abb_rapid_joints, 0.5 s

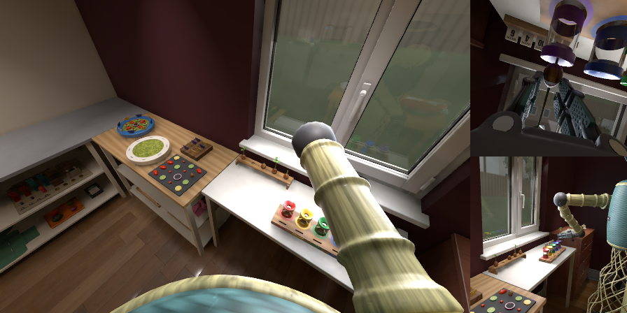R joints 94 -15 -30 135 -162 -98 43, 553 -438 961, 90 -32 -29, 34 94 0, 31. Torso joints 812. Base. Camera 132 18 1667, 73 17 -67, 23 -97 0
MoveAbsJ [93.5,-15.3,-30.4,134.8,-162.5,-97.8,43.4], vmax, fine, tool0;
g_MoveTo 31.4;
Set_torso [811.6];
Set_base [0.0,0.0,0.0];

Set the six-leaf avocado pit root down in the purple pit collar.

MoveAbsJ [93.0,-15.3,-30.2,134.3,-162.3,-97.6,43.3], vmax, fine, tool0;
g_MoveTo 27.6;
